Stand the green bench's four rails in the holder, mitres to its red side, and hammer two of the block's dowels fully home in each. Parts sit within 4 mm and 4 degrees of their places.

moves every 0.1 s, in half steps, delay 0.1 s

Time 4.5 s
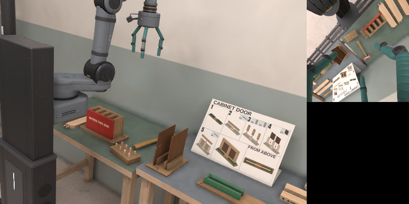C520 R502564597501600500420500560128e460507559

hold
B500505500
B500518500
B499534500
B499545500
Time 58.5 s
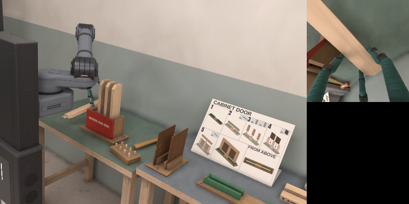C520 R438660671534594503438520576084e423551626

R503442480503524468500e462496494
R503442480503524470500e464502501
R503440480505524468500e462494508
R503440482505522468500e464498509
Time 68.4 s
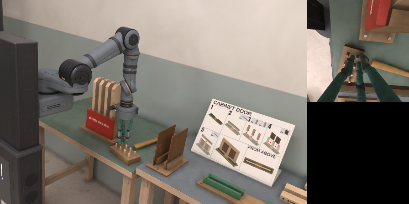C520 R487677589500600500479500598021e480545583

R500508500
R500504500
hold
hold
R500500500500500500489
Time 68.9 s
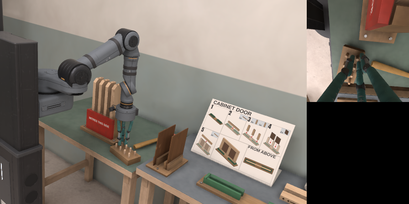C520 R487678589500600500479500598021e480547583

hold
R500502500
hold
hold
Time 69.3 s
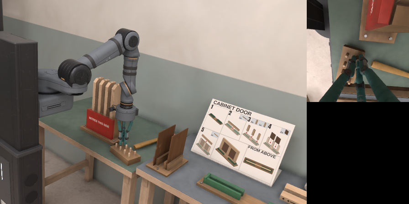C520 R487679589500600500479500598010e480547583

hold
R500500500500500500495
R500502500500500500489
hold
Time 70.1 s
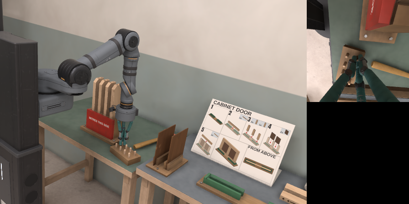C520 R487679589500600500479500598008e481547583

hold
hold
hold
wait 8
Re496502496
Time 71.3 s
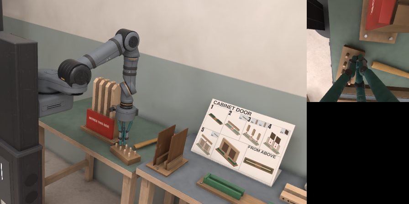C520 R487679589500600500479500598008e480547583

Re502500504
Re483506483
Re471510469
R498498500e500498502
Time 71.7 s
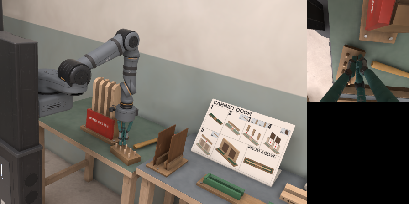C520 R487679589500600500479500598008e481547583

R498488500e458500456
R498470500
R482444503
R465416513504498508500
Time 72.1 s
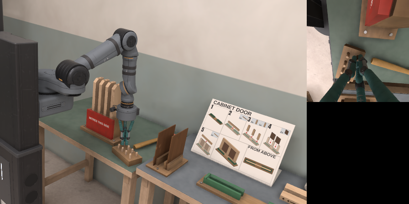C520 R490677588504600498480503598008e478546581

R451402520504496508500
R451406516500496504500
R453410514498496502500
R450410512498496502500
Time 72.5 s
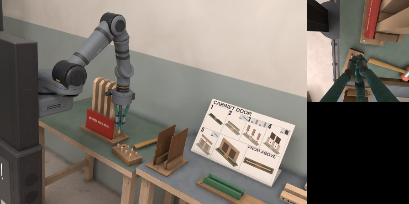C520 R480656591501600500477500597008e465531573

R446406512498496502500
R446406512498496502500
R449408514
R448408512498496502500
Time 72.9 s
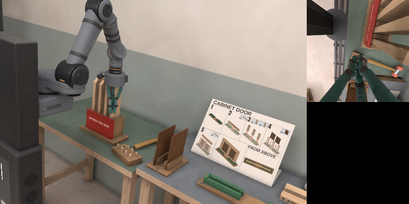C520 R469635594501600500475500597008e451517564

R448408512
R451408514498496500500
R451410514498496500500
R453414518498496502500
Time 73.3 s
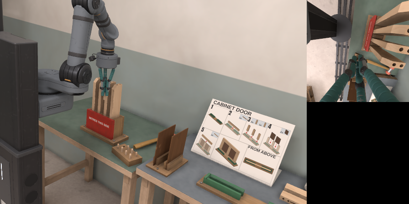C520 R457615597501600501472500596008e440510552

R457422526498496502500
R465436537498496500500
R474452551498496500500
R481466565498496500500
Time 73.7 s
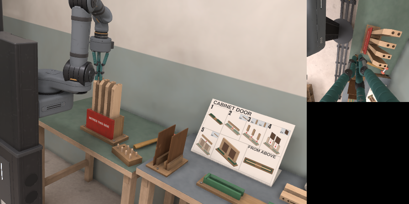C520 R448599604500600501469500595008e438509547

R487482577498494498500
R494494588500494498500
R500506598500494500500
R504514602502494500500
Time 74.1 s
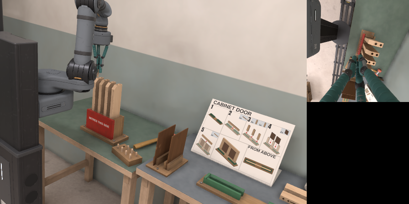C520 R445595621500600499465501593008e440509562

R506518602502494498500e506526594
R506516590502494498500e505528582
R505512564504494498500e502520554
R504508538
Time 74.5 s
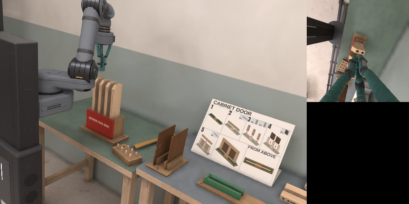C520 R445598641500600498460502592008e441514583

R505504516
hold
hold
hold
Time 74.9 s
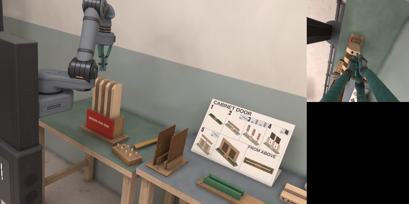C520 R446599645500600500459500591008e441516587

hold
R500502500500504500500
R500504500500508498500
R500508498500516498500
R500512498500520498500
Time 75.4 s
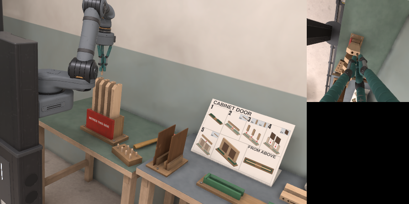C520 R446599645501600500462500593008e441516587

R500516498500518498500
R500516498500512498500
R500516500
R500514500
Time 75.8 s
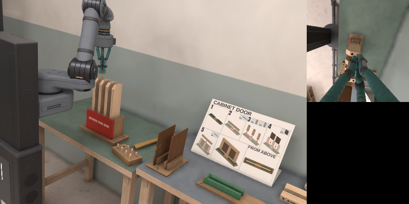C520 R446602644502600500474501597008e441516587

R500512500
hold
R502510500
R502508500
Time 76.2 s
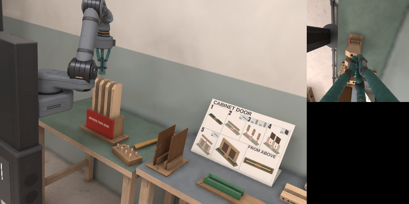C520 R446604644502600500474500597008e441516587

hold
hold
R502508500500502500514
R504510500
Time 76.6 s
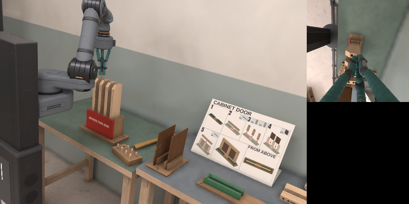C520 R446604644502600500475500597009e441517588

R504510500
R504502498
R502478496
R506452492
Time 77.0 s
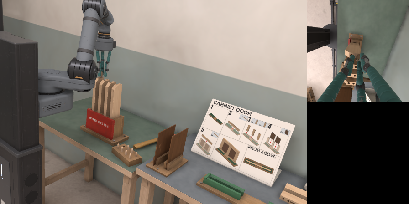C520 R447605644502600500475501597022e441517588

R521446467
R536456439
R547472416
R548490410
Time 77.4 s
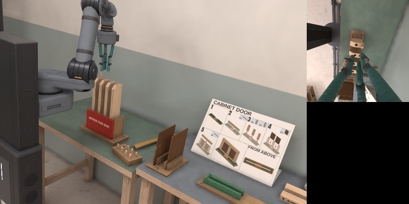C520 R452595635502600501475500597022e442513579

R550500410
R552500410498502502500
R552500408
R550502410
